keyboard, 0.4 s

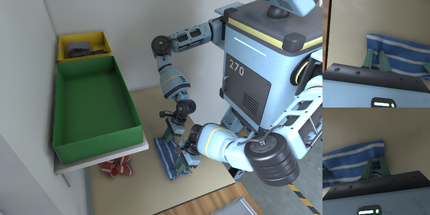R 34 755 643, -42 90 -12, -29 0 96, 21. L 84 755 474, -39 91 -15, -31 2 95, 20. Base. Camera 1553, 1 65 76, 100 -1 0

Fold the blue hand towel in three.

R> d1 s3 x10 L> a1 f1 w4 x10
